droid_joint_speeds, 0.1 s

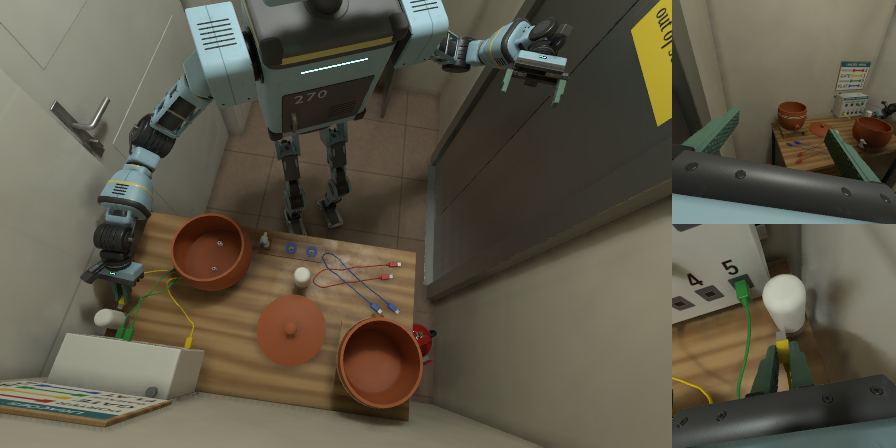R joints 2 45 27 80 -139 51 8, 384 -721 67, 54 -34 -77, -53 -85 0, 15. L joints -1 48 60 121 122 -70 135, 342 434 484, 72 -69 -7, -69 -70 -19, 110. Torso joints 491. Base. Camera 725 -266 1103, -32 19 -93, 34 94 7

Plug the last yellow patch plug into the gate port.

[-0.38, 0.17, 0.46, 0.63, 0.20, 0.50, 0.18, 1.00, 0.00, 0.00, 0.01, 0.00, 0.00, -0.01, 0.00, 0.00, 0.000, 0.000, 0.000, 0.00]
